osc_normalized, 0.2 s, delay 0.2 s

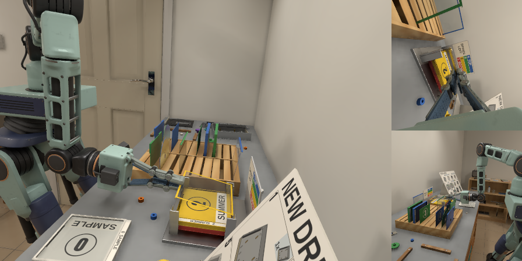R 531 -250 890, 99 2 -12, 12 0 99, 4. Base. Camera 628 -742 1178, -11 95 -29, 99 14 7

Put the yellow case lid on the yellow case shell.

[0.009, -0.001, -0.033, 0.000, 0.000, 0.000, 1.00, 0.000, 0.000, 0.000]
